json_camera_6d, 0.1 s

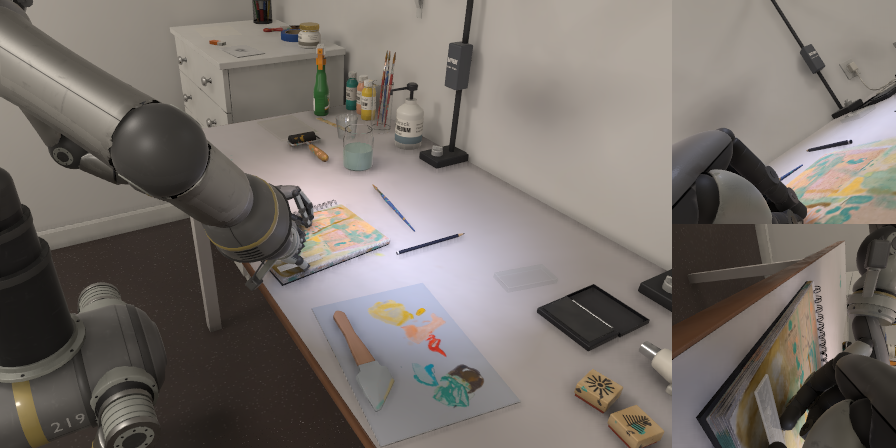R -65 72 1021, 55 49 67, -50 -45 74, 5, tips 15 26 90, 15 50 91, 5 37 60, -9 33 54, -18 33 48. L -62 -3 1127, 62 75 23, -78 57 25, 0, tips 11 -36 104, 17 -41 105, 3 -41 106, -11 -40 102, -23 -40 92. Camera 598, 1 -86 -51
{"right": {"position": [-0.065, 0.072, 1.021], "rotation": [-0.666, 0.746, 0.003, -0.501, -0.450, 0.739], "gripper": 0.005, "thumb": [0.015, 0.026, 0.090], "index": [0.015, 0.050, 0.091], "middle": [0.005, 0.037, 0.060], "ring": [-0.009, 0.033, 0.054], "little": [-0.018, 0.033, 0.048]}, "left": {"position": [-0.062, -0.003, 1.127], "rotation": [-0.061, 0.335, -0.940, -0.782, 0.569, 0.253], "gripper": 0.000, "thumb": [0.011, -0.036, 0.104], "index": [0.017, -0.041, 0.105], "middle": [0.003, -0.041, 0.106], "ring": [-0.011, -0.040, 0.102], "little": [-0.023, -0.040, 0.092]}}

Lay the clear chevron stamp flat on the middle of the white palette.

{"right": {"position": [-0.064, 0.067, 1.018], "rotation": [-0.666, 0.746, 0.002, -0.501, -0.450, 0.739], "gripper": 0.000, "thumb": [0.015, 0.030, 0.088], "index": [0.016, 0.044, 0.089], "middle": [0.005, 0.037, 0.058], "ring": [-0.009, 0.033, 0.052], "little": [-0.017, 0.033, 0.046]}, "left": {"position": [-0.063, 0.002, 1.131], "rotation": [-0.059, 0.330, -0.942, -0.790, 0.561, 0.246], "gripper": 0.000, "thumb": [0.014, -0.042, 0.102], "index": [0.017, -0.034, 0.102], "middle": [0.003, -0.038, 0.104], "ring": [-0.011, -0.039, 0.102], "little": [-0.023, -0.040, 0.092]}}
